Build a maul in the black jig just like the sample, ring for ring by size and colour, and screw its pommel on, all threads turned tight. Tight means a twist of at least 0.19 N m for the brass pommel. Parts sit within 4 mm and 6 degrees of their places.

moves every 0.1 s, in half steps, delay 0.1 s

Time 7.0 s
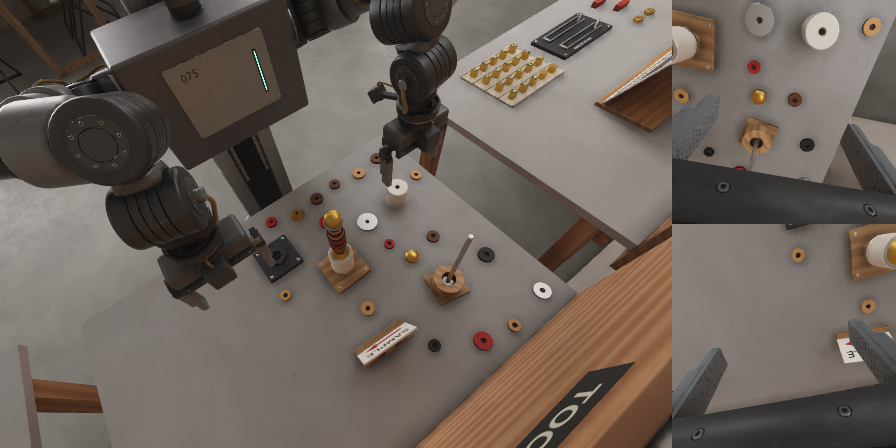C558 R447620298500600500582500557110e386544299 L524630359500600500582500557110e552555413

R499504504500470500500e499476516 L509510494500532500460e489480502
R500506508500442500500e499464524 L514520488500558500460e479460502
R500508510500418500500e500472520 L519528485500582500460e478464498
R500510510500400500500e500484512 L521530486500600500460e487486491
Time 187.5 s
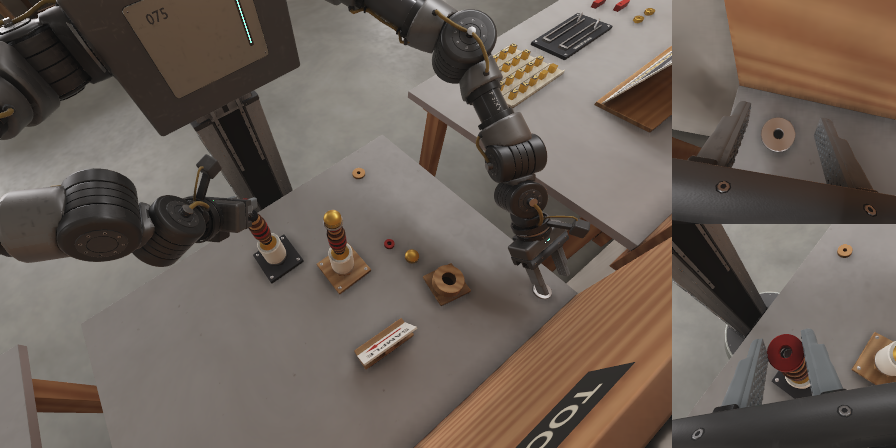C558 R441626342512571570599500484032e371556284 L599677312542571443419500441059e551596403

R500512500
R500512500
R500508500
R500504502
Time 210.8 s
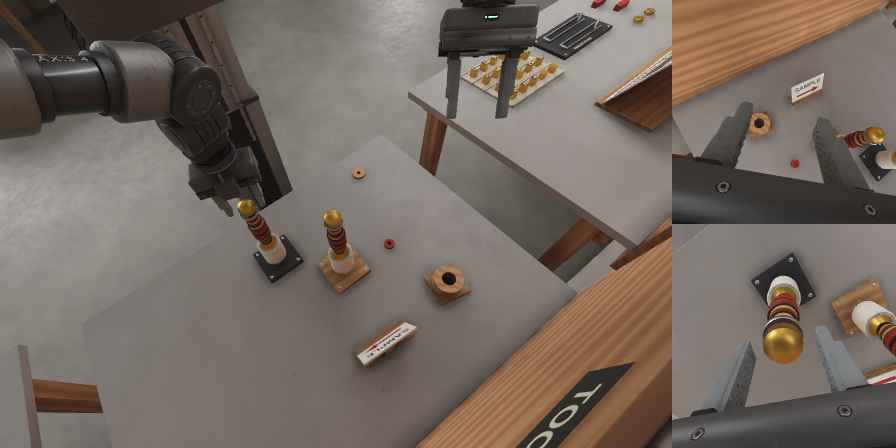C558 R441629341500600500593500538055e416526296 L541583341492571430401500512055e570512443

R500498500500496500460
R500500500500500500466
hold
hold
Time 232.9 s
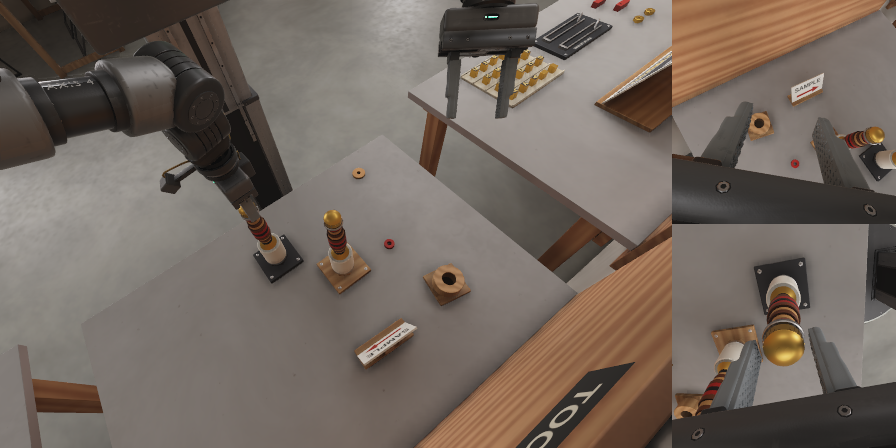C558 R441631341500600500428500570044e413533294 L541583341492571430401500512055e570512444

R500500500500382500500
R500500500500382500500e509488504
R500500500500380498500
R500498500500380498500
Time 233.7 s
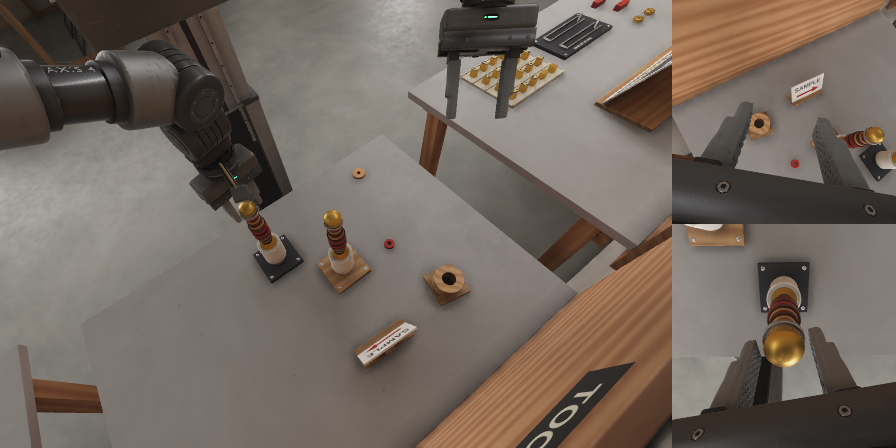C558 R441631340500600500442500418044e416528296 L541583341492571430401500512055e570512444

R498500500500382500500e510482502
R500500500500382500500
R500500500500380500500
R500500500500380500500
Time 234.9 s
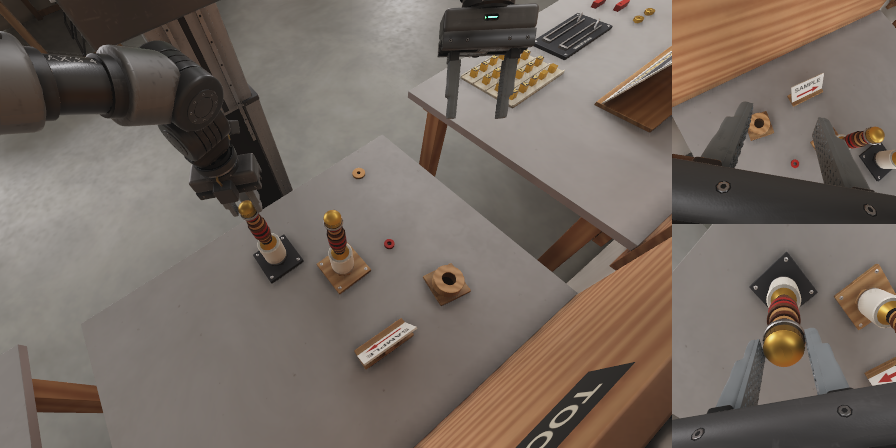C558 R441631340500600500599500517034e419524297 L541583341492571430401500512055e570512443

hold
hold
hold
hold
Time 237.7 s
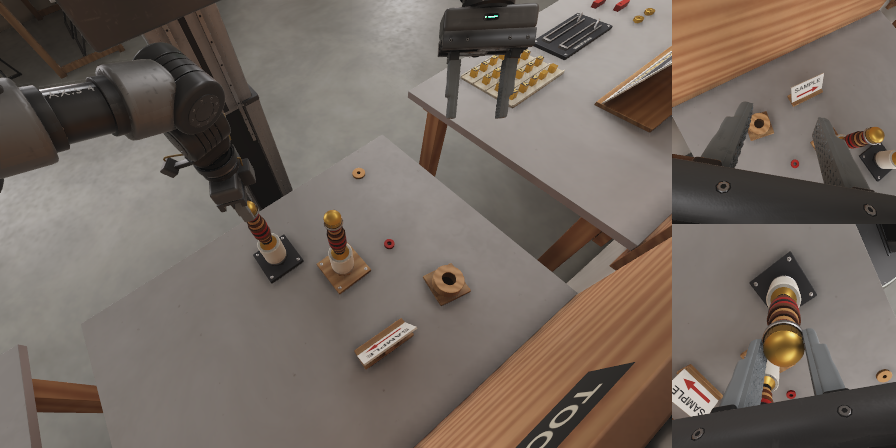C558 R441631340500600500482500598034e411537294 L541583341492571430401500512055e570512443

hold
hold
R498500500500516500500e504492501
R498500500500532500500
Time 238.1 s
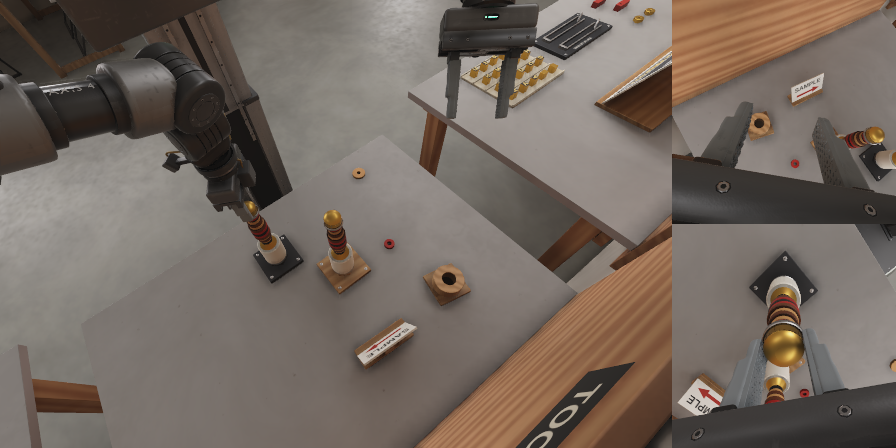C558 R441631340500600500489500599034e412536294 L541583341492571430401500512055e570512443

R500500500500538500500
R500500500500538502500
R500500500500538500500
R500500500500536500500
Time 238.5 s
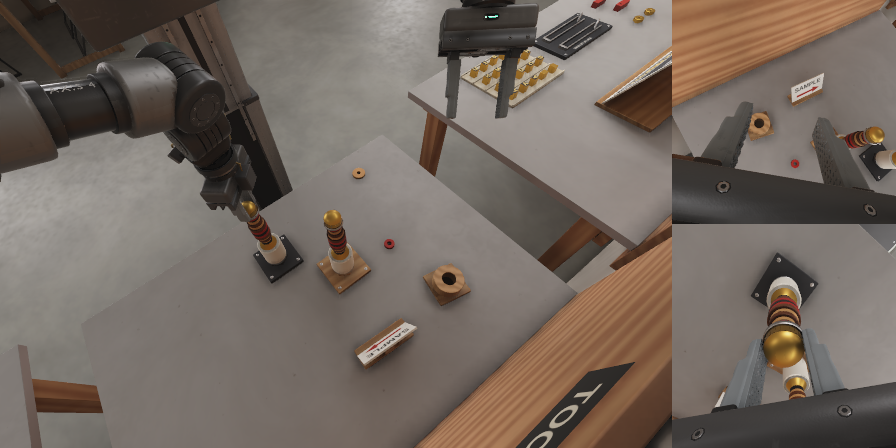C558 R441631340500600500514500599033e412535294 L541583341492571430401500512055e570512443

R500500500500524500500
hold
hold
R500500500500502500529
hold
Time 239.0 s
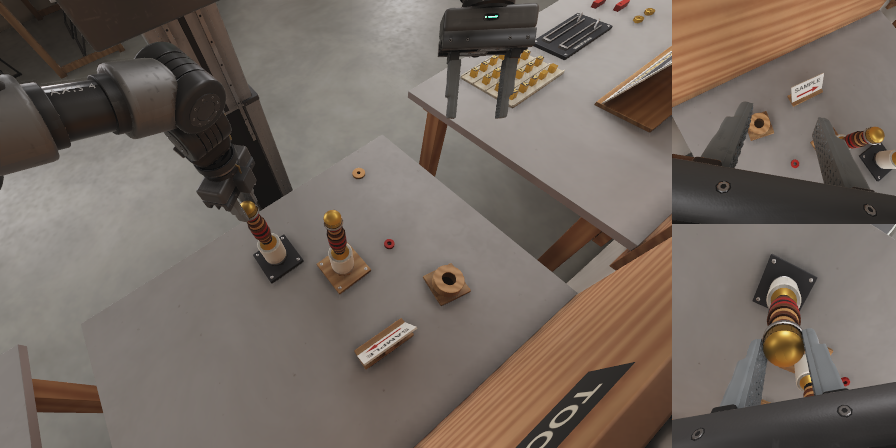C558 R441631341500600500526500596033e412536294 L541583341492571430401500512055e570512443

hold
hold
hold
hold
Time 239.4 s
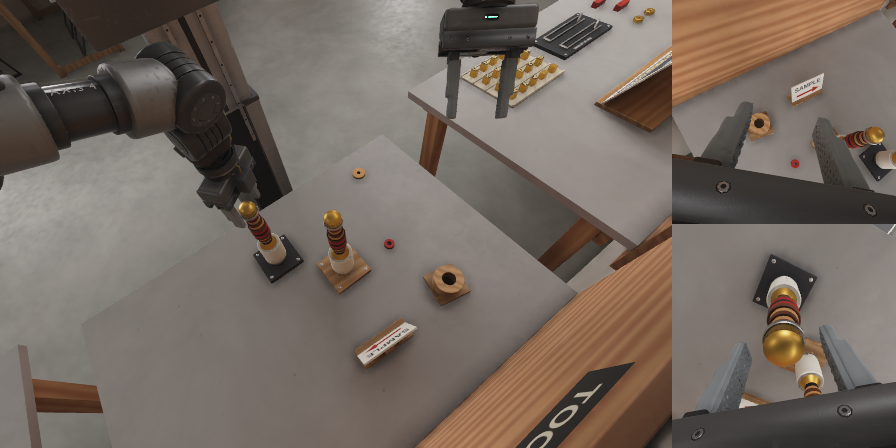C558 R441631340500600500527500596062e412536294 L541583341492571430401500512055e570512443

R498496500
R498484498
R497466493
R486440475
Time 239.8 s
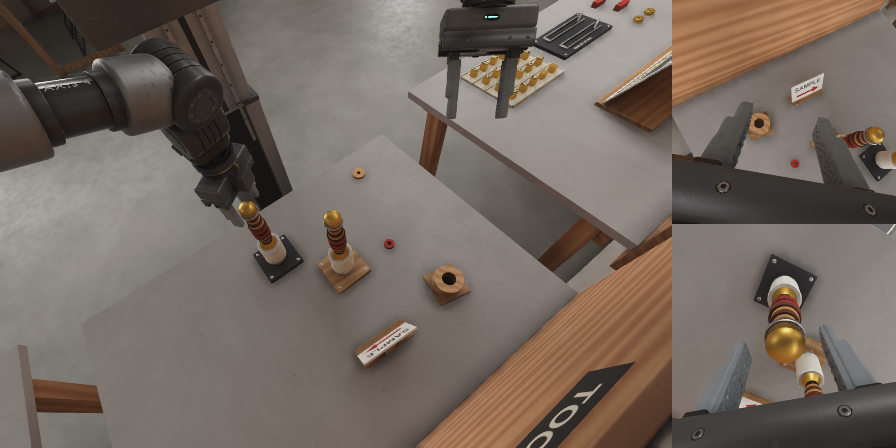C558 R441629340500600500527500596062e412535294 L541583341492571430401500512055e570512443

R474422452
R461430427
R455452418
R462472432e421468477
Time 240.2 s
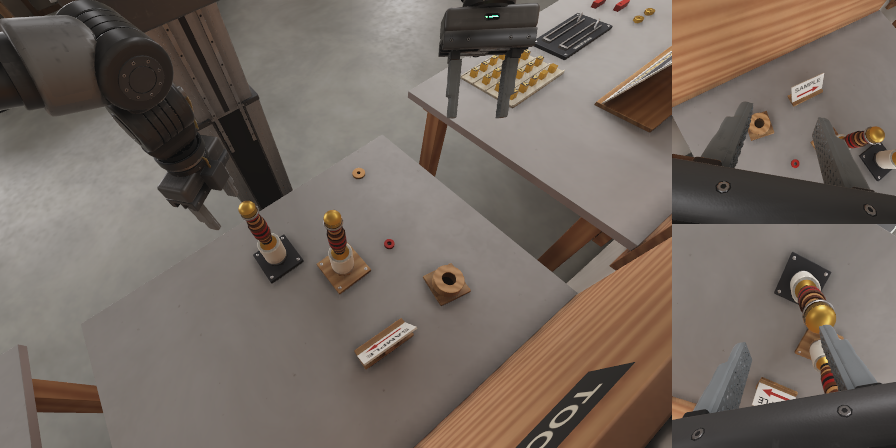C558 R436615329500600500527500596062e401523289 L541583341492571430401500512055e570512443

R476486455e448480486
R490496480e475492493
R499498494e494498499
Re502498500
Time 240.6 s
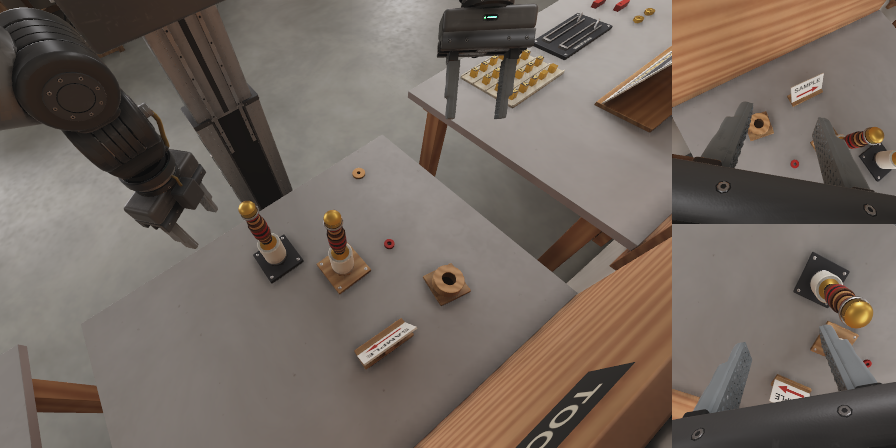C558 R431612320500600500527500596062e389518285 L541583340492571430401500512055e570512443

hold
hold
R498500500
hold
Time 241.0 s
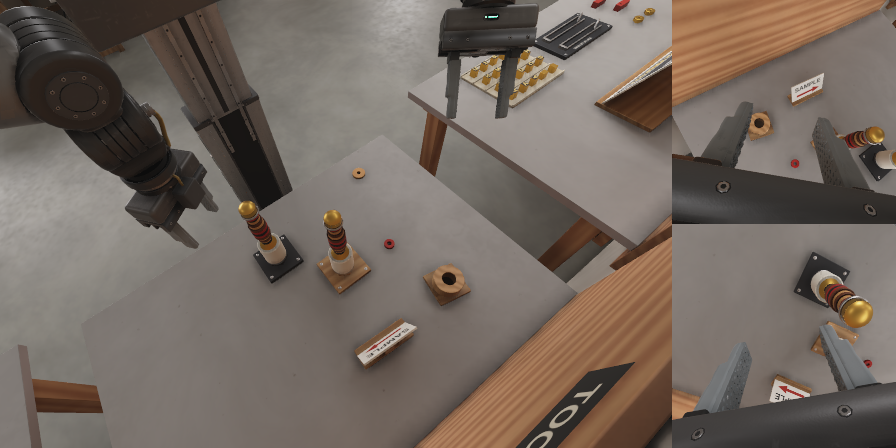C558 R431612320500600500527500596062e389518285 L541583341492571430401500512055e570512443

hold
hold
hold
hold
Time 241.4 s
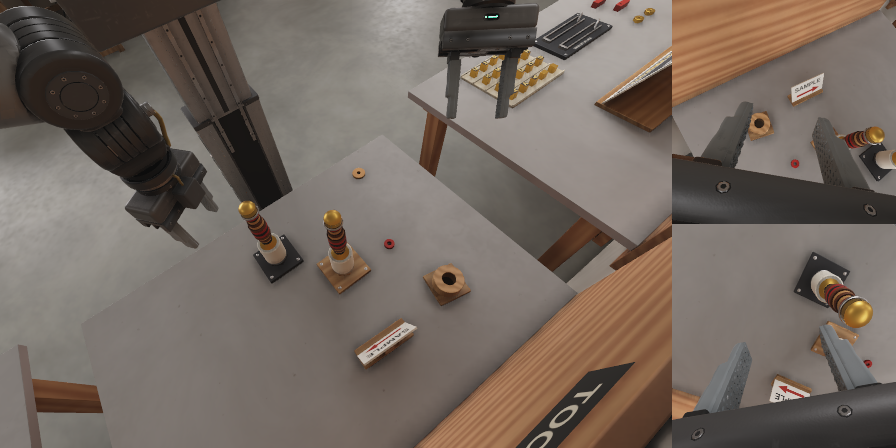C558 R431612321500600500527500596062e389518285 L541583341492571430401500512055e570512443

hold
hold
hold
hold
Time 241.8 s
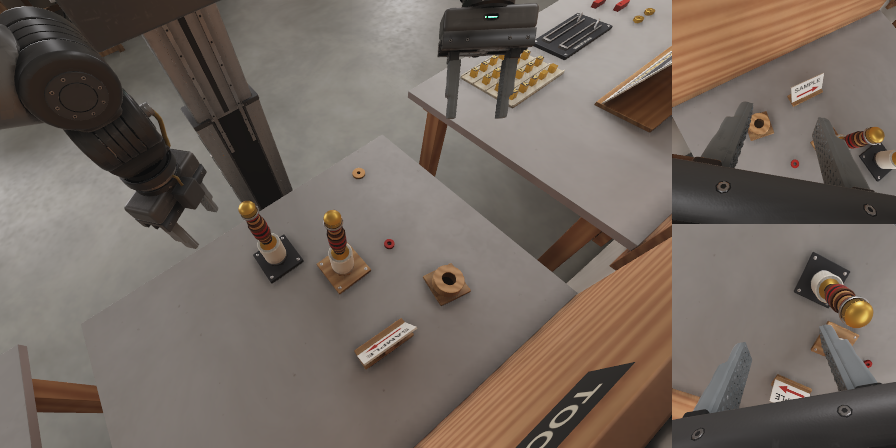C558 R431612320500600500527500596062e389518285 L541583341492571430401500512055e570512443

hold
hold
hold
hold
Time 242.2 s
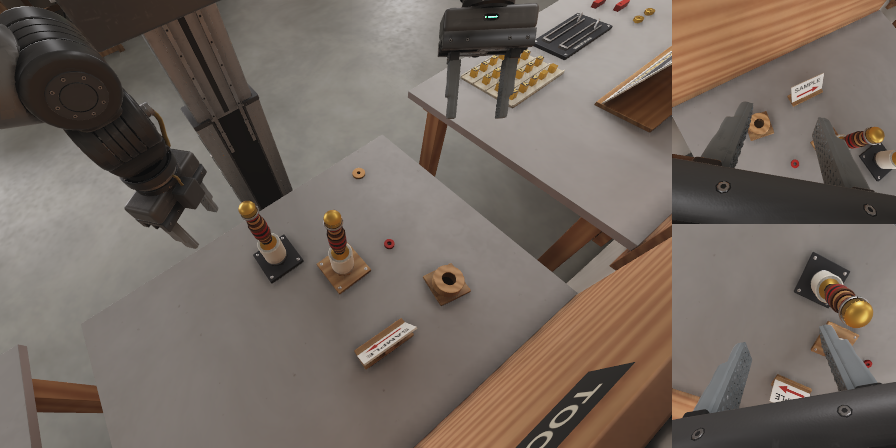C558 R431612320500600500527500596062e389518285 L541583341492571430401500512055e570512443

done
